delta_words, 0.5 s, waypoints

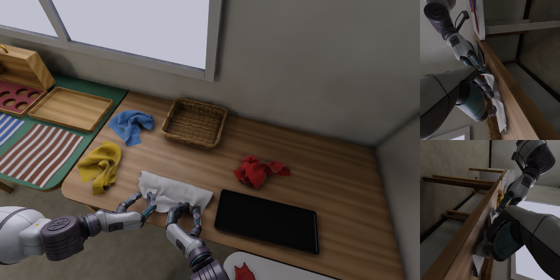R -22 739 210, 21 47 86, -97 -1 25, 19, tips 21 39 153, 30 78 155, 6 78 155. L -189 736 255, 22 47 86, -97 0 24, 19, tips 21 -38 153, 30 -78 154, 6 -78 154. Base. Camera 777, 6 81 58, 100 -7 0

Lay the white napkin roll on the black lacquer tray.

R left 5 up 5 near 31 tipnear 7 cw 3 tipleft 5 open 19t500490500i500509500m500509500 L left 12 up 5 near 30 tipnear 9 ccw 2 tipright 1 open 18t500509500i500491500m500490500
